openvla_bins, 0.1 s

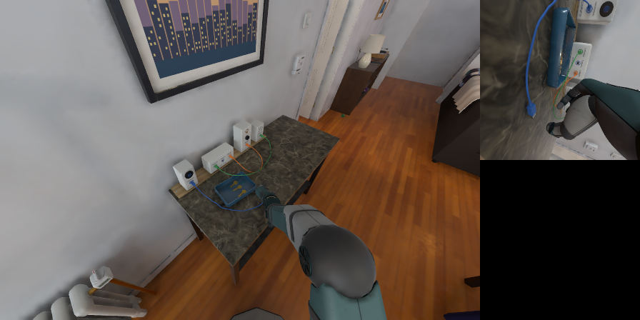R 150 159 833, 52 -2 85, -77 -45 45, 20, tips 15 23 124, 15 72 125, 6 43 74. Base. Head 75 45. Camera 769, 0 -71 -71

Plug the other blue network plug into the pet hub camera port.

128 135 134 128 128 128 52 128 128 128 128 128 128 128 128 128 128 128 128 128 128
